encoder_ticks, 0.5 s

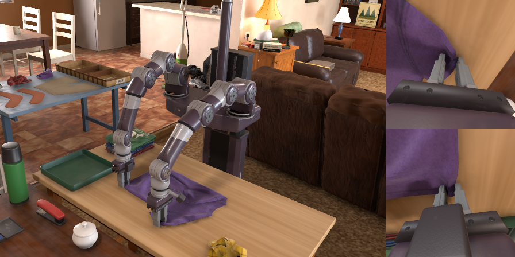R joints -9 56 35 60 0 28 -81, 503 -116 814, 0 0 -100, 100 0 0, 21. L joints -1 80 13 38 0 48 -89, 599 179 814, 0 0 -100, 100 0 0, 25. Torso joints 788. Base. Camera 1469 932 1711, -75 -53 -40, -60 80 5
1941,2687,2450,2734,2046,2370,1130,21,2035,2963,2200,2479,2044,2598,1040,25,788,0,0,2048

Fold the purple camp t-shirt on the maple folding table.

1942,2694,2448,2728,2046,2373,1128,10,2035,2972,2197,2473,2044,2599,1040,11,787,0,0,2048
